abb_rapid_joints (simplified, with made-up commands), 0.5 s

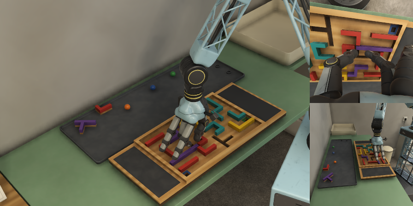R joints 45 40 42 131 -50 28 -35, 532 -45 89, 0 8 -100, 30 95 8, 19, tips 0 -22 176, 30 119 162, 0 20 178, -30 120 161. Torso joints 547. Base. Camera -21 1083 1231, 42 -67 -61, -88 -48 -7
MoveAbsJ [44.5,39.8,42.5,131.0,-50.3,27.6,-34.7], v10, fine, tool0;
g_MoveTo 19.0;
Set_thumb [0.0,-22.3,176.3];
Set_index [30.3,119.3,161.8];
Set_middle [0.0,20.0,178.0];
Set_ring [-30.3,120.1,161.2];
Set_torso [546.9];
Set_base [0.0,0.0,0.0];

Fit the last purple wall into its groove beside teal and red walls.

MoveAbsJ [41.2,51.6,47.4,109.5,-48.1,42.8,-53.3], v300, fine, tool0;
g_MoveTo 20.7;
Set_thumb [0.0,-23.1,176.2];
Set_index [30.3,124.6,157.2];
Set_middle [0.0,20.6,178.0];
Set_ring [-30.3,125.1,157.2];
